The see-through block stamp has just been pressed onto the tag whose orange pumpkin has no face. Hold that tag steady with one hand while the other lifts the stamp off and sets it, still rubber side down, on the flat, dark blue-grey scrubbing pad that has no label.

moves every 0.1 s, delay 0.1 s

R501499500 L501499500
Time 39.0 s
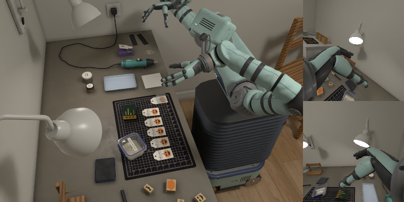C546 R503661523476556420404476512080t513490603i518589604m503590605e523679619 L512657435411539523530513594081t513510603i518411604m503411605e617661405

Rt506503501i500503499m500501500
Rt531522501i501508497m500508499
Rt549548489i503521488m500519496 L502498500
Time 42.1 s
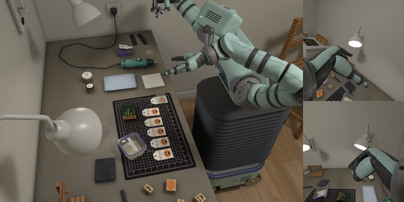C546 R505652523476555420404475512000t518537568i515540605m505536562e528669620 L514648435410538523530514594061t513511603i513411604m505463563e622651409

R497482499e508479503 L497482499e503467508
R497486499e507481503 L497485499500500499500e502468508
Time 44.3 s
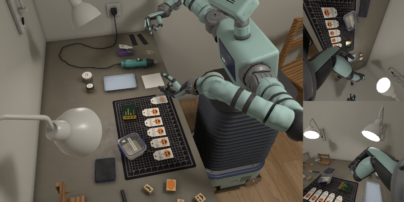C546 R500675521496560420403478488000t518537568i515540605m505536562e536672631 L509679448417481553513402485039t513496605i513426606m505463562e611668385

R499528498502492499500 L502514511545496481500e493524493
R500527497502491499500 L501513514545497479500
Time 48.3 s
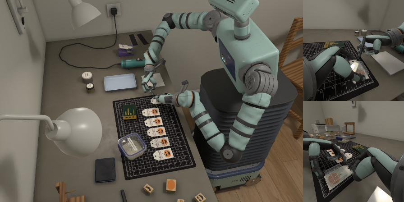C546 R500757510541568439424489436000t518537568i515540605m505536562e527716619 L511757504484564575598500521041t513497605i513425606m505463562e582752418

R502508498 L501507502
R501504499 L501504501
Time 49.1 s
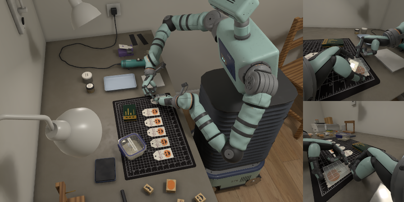C546 R501761510541568439424489437000t518537568i515540605m505536562e528719618 L511760505484564575598500521041t513497605i513425606m505463562e584753420

R500501499
R501502500
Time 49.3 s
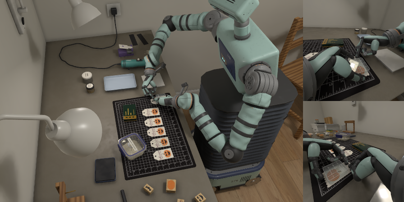C546 R500761509541568439424489437000t518537568i515540605m505536562e528719618 L511760505484564575598500521041t513497605i513425606m505463562e584753420

R501501500
R501500500
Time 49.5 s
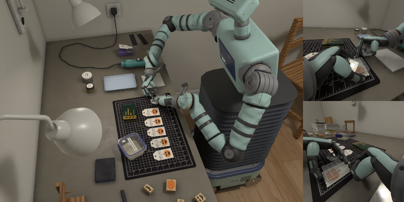C546 R500762509541568439424488437000t518537568i515540605m505536562e528719617 L511760505484564575598500521041t513497605i513425606m505463562e584753420

hold
hold
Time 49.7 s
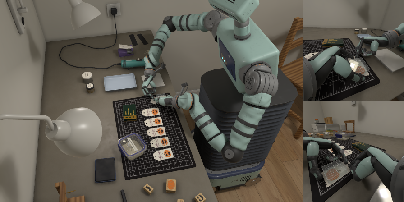C546 R500762509541568439424488437000t518537568i515540605m505536562e528719617 L511760505484564575598500521041t513497605i513425606m505463562e584753420

Lt500496500i500504500
hold
Li500504500
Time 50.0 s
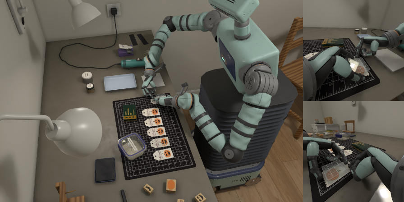C546 R500762509541568439424488437000t518537568i515540605m505536562e528719617 L511760505484564575598500521038t513495605i513427606m505463562e584753420

Lt500497500i500504500
Lt500497500i500504500
Ri499501500 Li500504500
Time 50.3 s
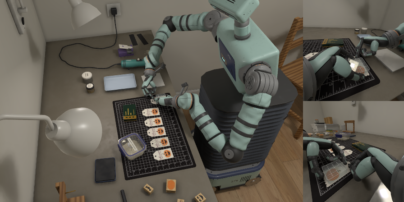C546 R500762509541568439424488437000t518537568i515540605m505536562e528719617 L511760505484564575598500521034t513493605i513430606m505463562e584753420

Lt500497500i500505500
Ri499500500 Li500504500
Lt500490499i500510499m500500498
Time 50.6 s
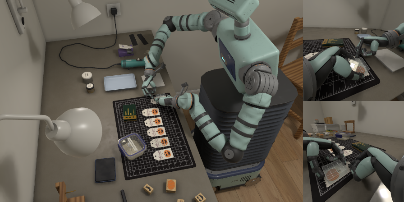C546 R500762509541568439424488437000t518537568i514540604m505536562e528719617 L511760505484564575598500521032t513492605i513432606m505463562e584753420

Ri500499500 Lt501482498i501517497m500500497
Ri499501500 L501497500t501481497i502518496
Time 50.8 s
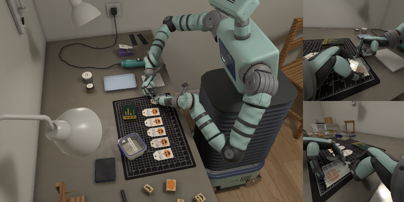C546 R500762509541568439424488437000t518537568i514540605m505536562e528719617 L511760505484564575598500521031t513492605i513433606m505463562e584753420

L501495500t501479497i502521496m500500497
L500490500i502520496
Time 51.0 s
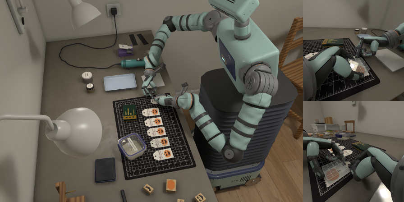C546 R500762509541568439424488437000t518537568i515539604m505536562e528719617 L511760505484564575598500521030t513491605i513434605m505463560e584753420

L500484500m500500497
L501482500e489494497
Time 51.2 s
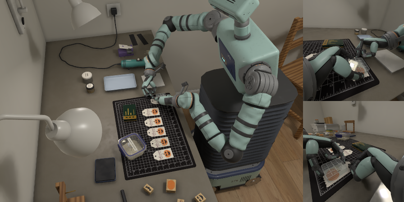C546 R500762509541568439424488437000t518537568i515539604m505536562e528719617 L511758505484564575598500521030t513491605i513434605m505463558e583753420

L501484500
L501490500m500500498
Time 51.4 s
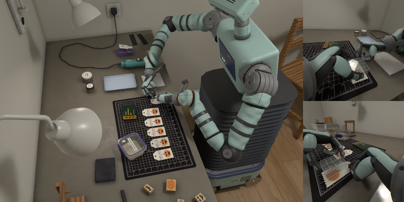C546 R500762509541568439424488437000t518537568i515539604m505536562e528720617 L511755505484564575598500521030t513491605i513434605m505463556e581752419

L501494500
hold
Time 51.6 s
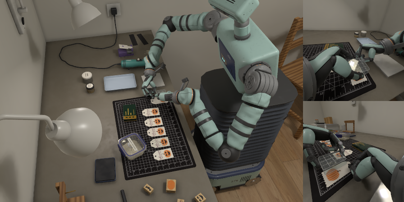C546 R500762509541568439424488437000t518537568i515539604m505536562e528720617 L511753505484564575598500521030t513491605i513434605m505463556e580751419

Lm500499498
Ri499502501
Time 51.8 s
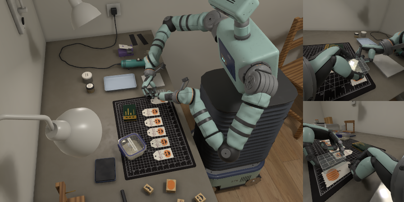C546 R500762509541568439424488437000t518537568i515539604m505536562e528720617 L511752505484564575598500521030t513491605i513434605m505463554e580751419

R502498500 L500496499
R502495500i499504501 L499492497
R499491503 L496487491
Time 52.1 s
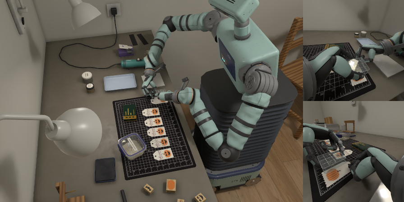C546 R500762510540568439424488437000t518537568i514540605m505536562e528719618 L511752505484564575598500521030t513491605i513434605m505462553e580751419

R493488510i500501500 L490482482500499500500
R489486517i500498500 L485480473500497500500
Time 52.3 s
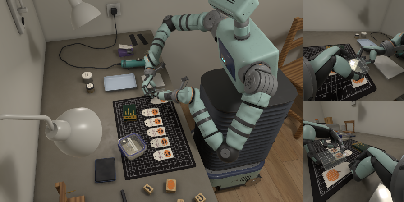C546 R500760510541568439424489437000t518537568i514542605m505536562e528718618 L510749503484564575598500521030t513491605i513434605m505462553e578750417

R488483521i501497499 L481482464500495500500
R488480521 L478485459500493500500
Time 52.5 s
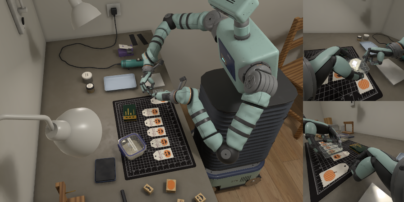C546 R497757514540568439423489437000t518537568i514542605m505536562e529716620 L507745497482564574597500523030t513491605i513434605m505462553e577746413

R488479519i500499500 L477487458500491500500
R490481516 L477489458500490500500
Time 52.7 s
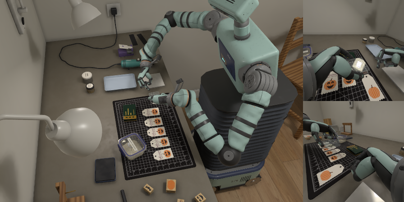C546 R494753519540568439423488437000t518537568i515540604m505536562e530714623 L501742488479564573596500528030t513491605i513434605m505462553e577742408

R492483514 L477490458500489500500e502485486
R493485512 L477492458500488501500
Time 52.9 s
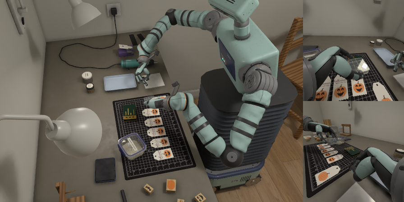C546 R492749523540568439423489437000t518537568i515540605m505536562e531712625 L496740479473564572594499535030t513491605i513434605m505462553e578738405

R494486510 L477494457500488501500
R496489507 L477495457500488500500
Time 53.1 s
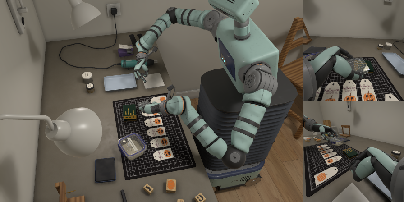C546 R490746525540568439424489437000t518537568i514540605m505536562e532710626 L490738469467564569590500543030t512491605i513434605m505462553e579735402

R497492505 L477496457500487500500
R499495503 L476497458499487500500
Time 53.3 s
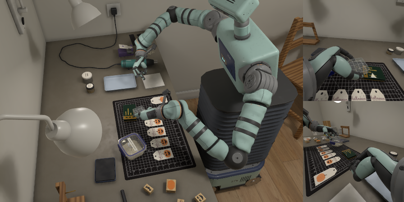C546 R489744527540568439424489437000t518537568i514540605m505536562e532709627 L484737459461564566586499551030t512491605i513434605m505462553e579734400

R501497501 L476499458499488500500
R501498500 L477500458500488501500
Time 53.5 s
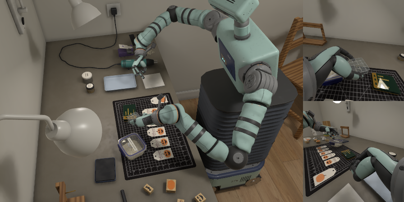C546 R488743528540568439424489437000t518537568i514540605m505536562e533709628 L479737449455564562580499559030t512491605i513434605m505462553e579732400

L477502458500488501500
L477505458499488500500
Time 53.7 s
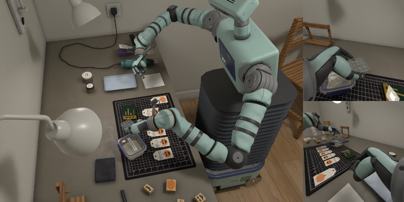C546 R488743528540568439424489437000t518537568i514540605m505536562e533709628 L473737440450564558575499566030t512491605i513434605m505462553e578731399

L477508459499489500500
L477510460500490500500
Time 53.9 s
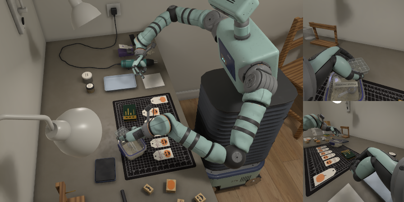C546 R488743528540568439424489437000t518537568i514540605m505536562e533709628 L467739430445564553569499573030t512491605i513434605m505462553e576731400

L477514460500492500500e486496504
L479518463499494500500e487496505
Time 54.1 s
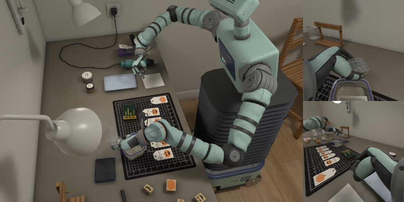C546 R488743528540568439424489437000t518537568i514540605m505536562e533709628 L462741421441564549563499577030t512491605i513434605m505462553e574730401

L483521468499496501500e487498507
L487521476499497501500
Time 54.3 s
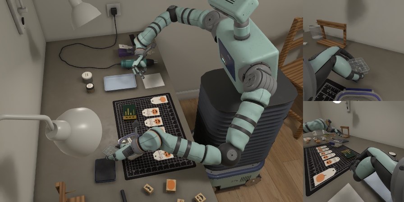C546 R488743528541568439424489437000t518537568i514540605m505536562e532709628 L457745412439565546560499580030t512491605i513434605m505462553e571729401

L492520485
L495516492
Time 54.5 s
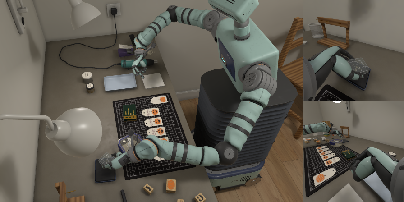C546 R488743528540568439424489437000t518537568i514540605m505536562e532708628 L453750406438564545558499581030t512491605i513434605m505462553e569729403

L498510496
L500505498
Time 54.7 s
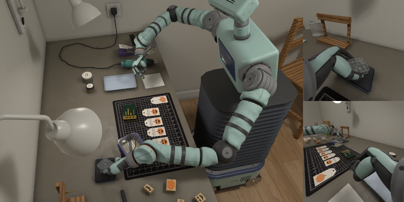C546 R488743528540568439424489437000t518537568i514540605m505536562e532709628 L452754404438564544558500582030t512491605i513434605m505462553e568729404

hold
L501499501
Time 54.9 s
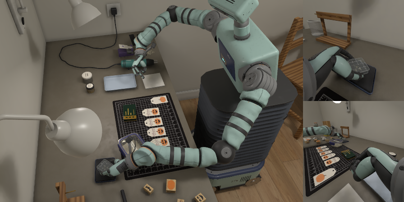C546 R488743528541568439424489437000t518537568i514540605m505536562e532709628 L452756403438564544558500582030t512491605i513434605m505462553e568730404

hold
hold
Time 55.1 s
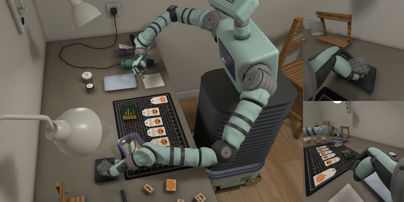C546 R488743528541568439424489437000t518537568i514540605m505536562e533709628 L452756403438564544558500582030t512491605i513434605m505462553e568730404

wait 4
L502499501
L502500501
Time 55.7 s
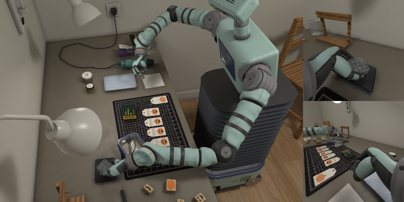C546 R488743528541568439424489437000t518537568i514540605m505536562e533709628 L452756403438564544558500582030t512491605i513434605m505462553e567730404

L501501501
L501502500
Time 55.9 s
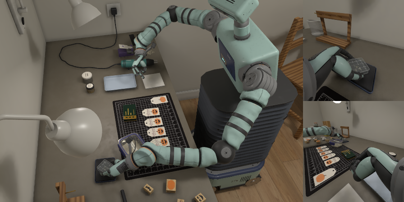C546 R488743528541568439424489437000t518537568i514540605m505536562e533709628 L452757403438564544558500582030t512491605i513434605m505462553e568730405

L501502500
L501502501
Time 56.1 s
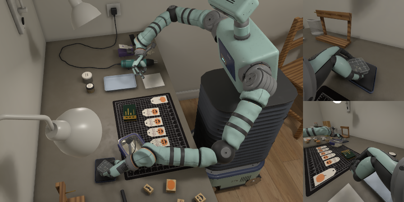C546 R488743528541568439424489437000t518537568i514540605m505536562e533709628 L452758403438565544558500582030t512491605i513434605m505462553e568730405

L501501501
L501502500
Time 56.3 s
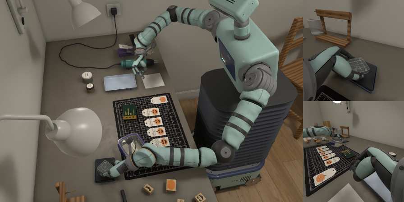C546 R488743528540568439424489437000t518537568i514540605m505536562e533709628 L452758403437564544558500582030t513491605i513434605m505462553e568731405

L501503500
L501498501
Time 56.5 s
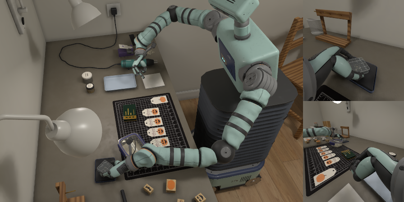C546 R488743528540568439424489437000t518537568i514540605m505536562e532709628 L452758403437564544558500582030t514491605i513434605m505462553e567731405

hold
hold
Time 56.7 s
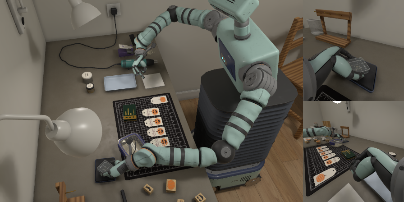C546 R488743528541568439424489437000t518537568i514540605m505536562e532709627 L452758403438564544558500582030t513490605i513434605m505462553e568731405

hold
hold
hold
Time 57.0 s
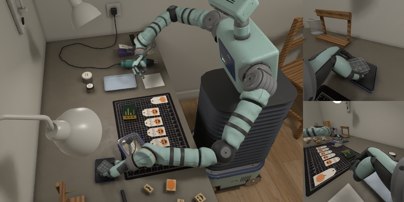C546 R488743528541568439424489437000t518537568i514540605m505536562e532709628 L452758403438564544558500582030t513490605i513434605m505462553e568731405

L501498500t500487498i501512498
Lt500498500i500502500
Lt500501500i500499500
Lt500501500i500499500
Lt500502500i500498500
L501497500t500502500i500498500
L502493500t500507500i500492500m500501503
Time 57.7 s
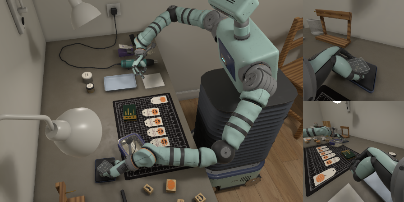C546 R488743528541568439424489437000t518537568i514540605m505536562e532709628 L452758403438564544558500582034t513493605i513431605m505462553e568731405

L504487499t500511500i500487500m500500505
L508481497t500515499i500486500m500500505
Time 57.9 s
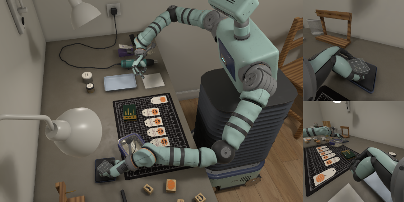C546 R488743528541568439424489437000t518537568i514540605m505536562e533709628 L452757403438564544558500582037t513495605i513429605m505462554e568730405

L512476496t500512498i500487498m500500505
L517471495m500501504
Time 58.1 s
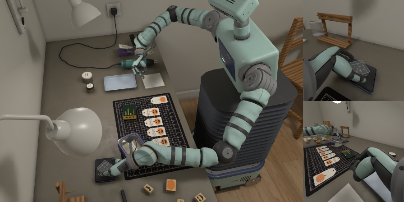C546 R488743528541568439424489437000t518537568i514540605m505536562e533709628 L453753403437564544558500582051t513504605i513418606m505463557e569729403

L521469494m500501504
L522471494
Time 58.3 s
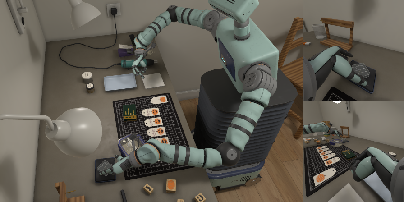C546 R488743528541568439424489437000t518537568i514540605m505536562e533709628 L457747401437565544557500582059t513510603i513414605m505463560e572728400

L521475494
L517482496
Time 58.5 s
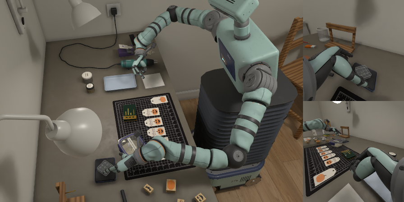C546 R488743528541568439424489437000t518537568i514540605m505536562e533709628 L461741400437564544557500582059t513511603i513414605m505464562e576725396

L512488498
L506494499
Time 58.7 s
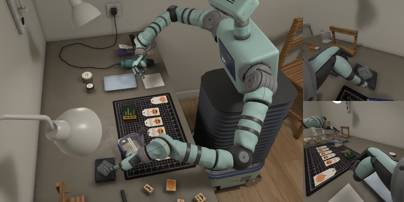C546 R488743528541568439424489437000t518537568i514540605m505536562e533709628 L465737399437564544557500582060t513511603i513414605m505464562e580723394

L502496500500501500500
hold
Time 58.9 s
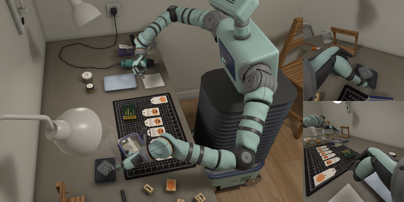C546 R488743528541568439424489437000t518537568i514540605m505536562e532709628 L467736398437564544558500582060t513511603i513414605m505464562e581723393

hold
hold
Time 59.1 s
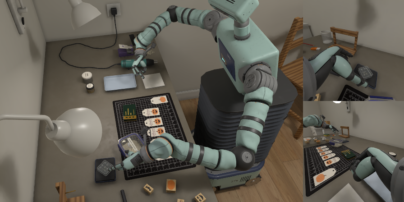C546 R488743528541568439424489437000t518537568i514540605m505536562e532709628 L467736399438565544558500581060t513511603i513414605m505464562e581723393

hold
hold
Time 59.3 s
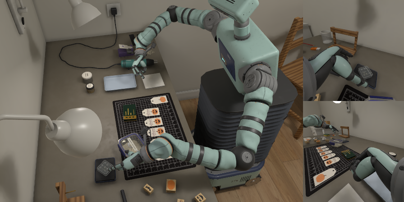C546 R488743528541568439424489437000t518537568i514540605m505536562e532709628 L467736399438565545558500581060t513511603i513414605m505464562e581723393

hold
hold
